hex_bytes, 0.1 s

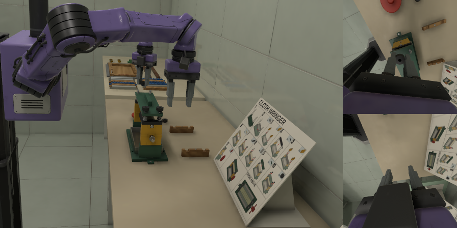R 48 303 1014, 0 100 0, 98 0 19, 46. L -89 369 1487, 0 100 0, 95 0 -33, 24. Base. Camera 605, 3 32 95, 100 -8 0

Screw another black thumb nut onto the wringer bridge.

8008008008008008008237E47E980F800800800FFF800800800
